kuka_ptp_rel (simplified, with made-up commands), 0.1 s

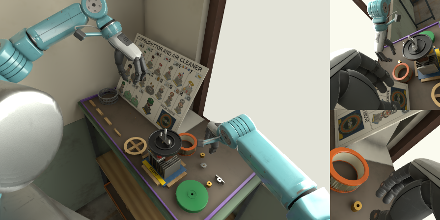R joints 113 61 -100 107 77 -52 29, 585 -257 70, 4 2 -100, 92 39 5, 21, tips 15 29 124, 24 65 126, 6 65 126. L joints 122 16 -79 57 122 -85 -39, 574 39 265, -1 0 -100, -5 100 0, 25, tips 15 -27 124, 24 -66 125, 6 -67 125. Torso joints 197. Base. Camera 82 -282 620, 71 28 -64, 40 -92 4

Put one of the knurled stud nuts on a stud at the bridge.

R: PTP_REL {A1 -0.08, A2 0.07, A3 0.02, A4 0.09, A5 -0.17, A6 0.17, A7 0.09}
R: GRIP(21.6)
L: GRIP(24.8)
